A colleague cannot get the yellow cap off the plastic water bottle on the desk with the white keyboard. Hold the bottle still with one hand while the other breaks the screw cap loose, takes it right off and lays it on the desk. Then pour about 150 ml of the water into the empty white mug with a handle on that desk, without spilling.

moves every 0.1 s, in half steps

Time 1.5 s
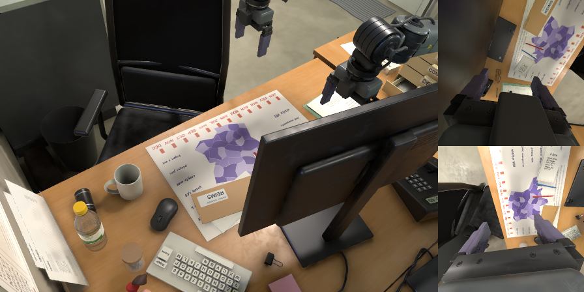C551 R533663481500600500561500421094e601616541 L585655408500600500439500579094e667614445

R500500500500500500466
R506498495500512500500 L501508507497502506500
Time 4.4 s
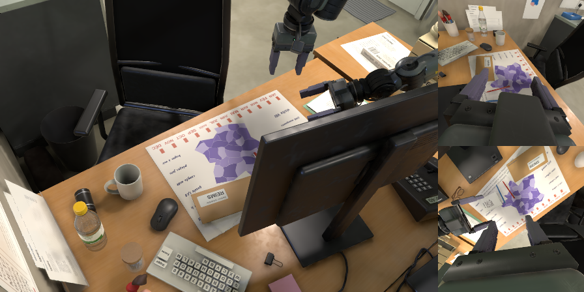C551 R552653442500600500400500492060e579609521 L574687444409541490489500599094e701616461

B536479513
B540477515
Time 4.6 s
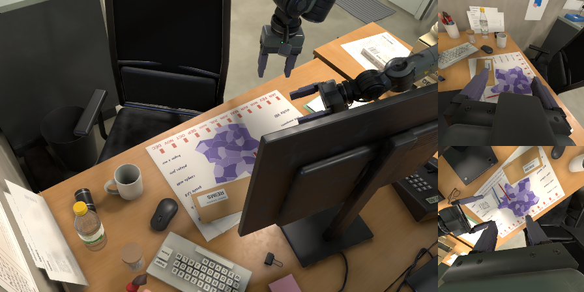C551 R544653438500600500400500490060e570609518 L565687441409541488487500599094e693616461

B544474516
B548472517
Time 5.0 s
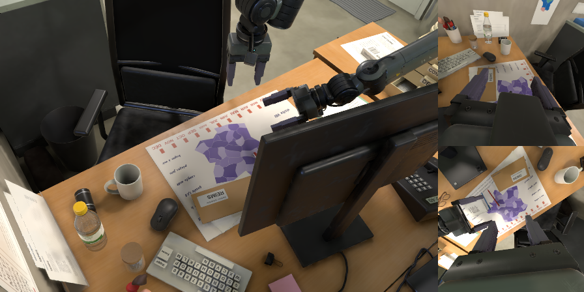C551 R523653428500600500401500485060e545609510 L544687432410541483482500598094e671616459

B556467520
B559466521
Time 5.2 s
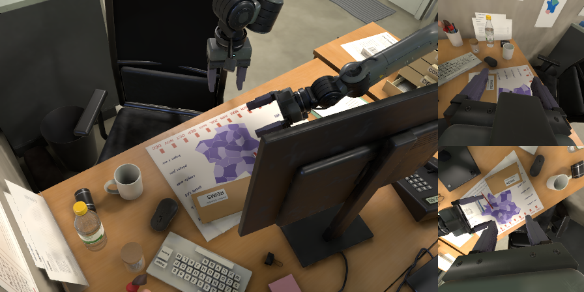C551 R511653422500600500402500482060e531609505 L532687427411541481479500598094e659616458

B561465522
B561465522
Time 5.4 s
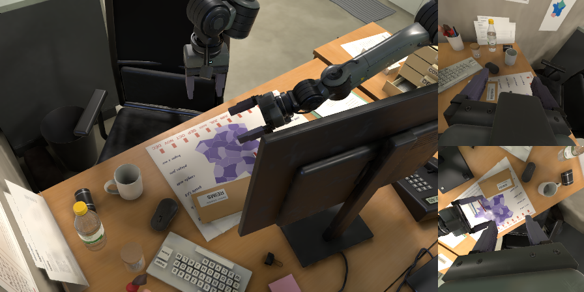C551 R498653415500600500402500478060e516609498 L519687420411541478476500597094e645616456

B562465522
B562465522
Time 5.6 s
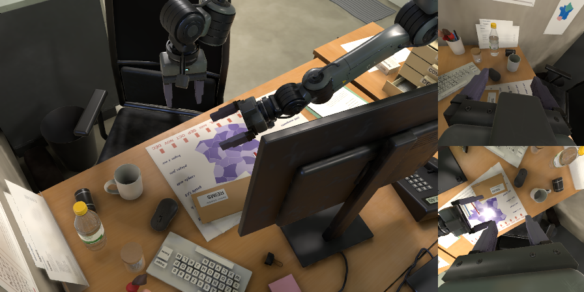C551 R486653407500600500403500475060e501609491 L507687414412541475472500596094e631616453

B562464522
B561464522
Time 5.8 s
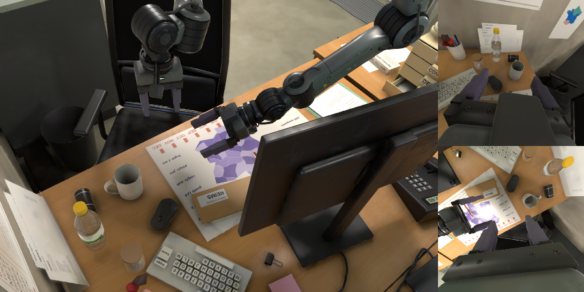C551 R474653399500600500404500472060e486609484 L495687406413541472469500595094e617616450

B560465521
B558467520
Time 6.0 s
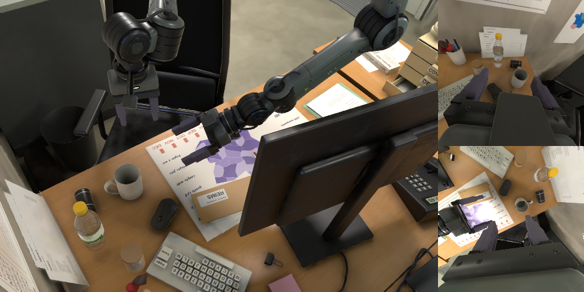C551 R462653391500600500405500469060e471609476 L483687399414541469466500594094e604616447

B556468520
B553470519
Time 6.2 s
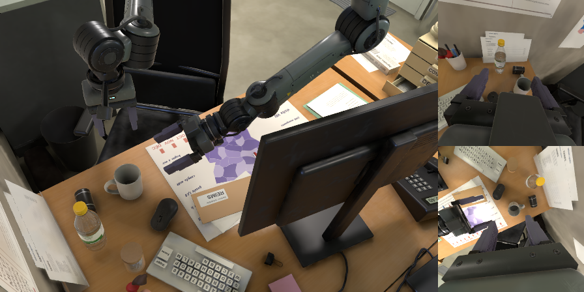C551 R452653383500600500406500466060e458609468 L472687391415541466463500593094e592616443

B550471518
B546473517
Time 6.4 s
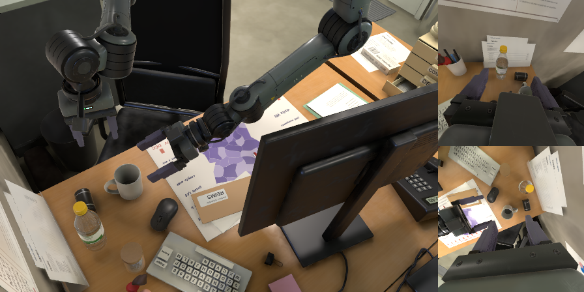C551 R443653376500600500407500463060e447609460 L463687385416541464461500592094e581616439

B543475515
B539477514
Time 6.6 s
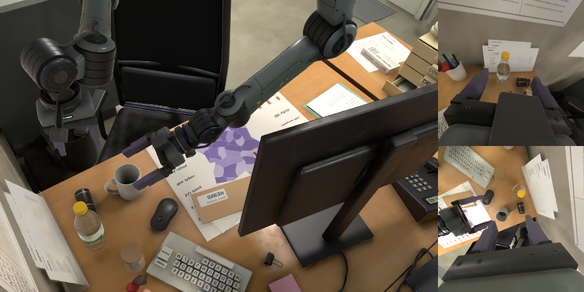C551 R436653370500600500408500461060e437609454 L456687379417541462458500591094e571616436

B534480512
B529483510
